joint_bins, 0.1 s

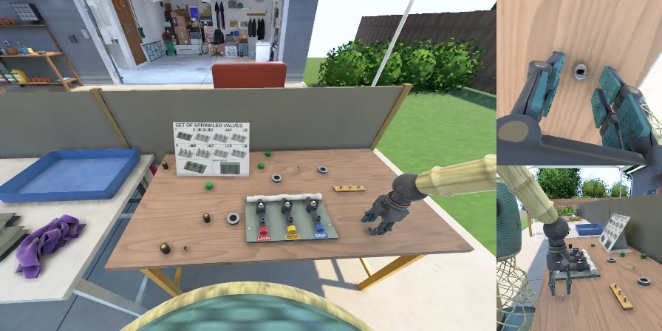R joints 161 47 -20 128 -72 -34 115, 478 -508 46, 0 1 -100, -100 -5 0, 44. Torso joints 608. Base. Head 0 41. Camera 134 -1 665, 76 -1 -65, -1 -100 0

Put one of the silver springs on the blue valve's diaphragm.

126 128 129 127 128 128 128 101 128 128 128 128 128 128
